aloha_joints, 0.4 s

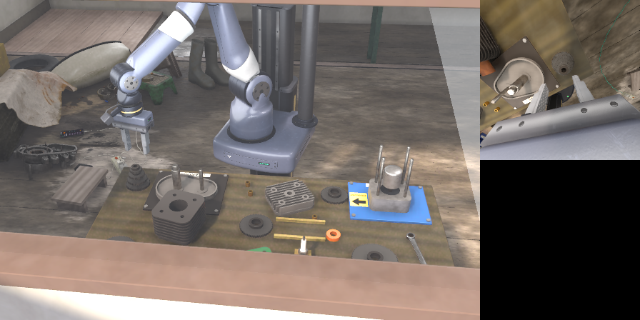R joints 35 27 95 0 58 -35, 392 -233 133, 0 0 -100, 0 -100 0, 51. Torso joints 504. Base. Camera 1474 539 961, -76 -32 -56, -37 93 -2
[0.613, 0.467, 1.662, 0.001, 1.017, -0.614, 0.46, 0.504, 0.000, 0.000, 0.000]

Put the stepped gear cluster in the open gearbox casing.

[0.622, 0.539, 1.641, 0.000, 0.961, -0.622, 0.46, 0.504, 0.000, 0.000, 0.000]
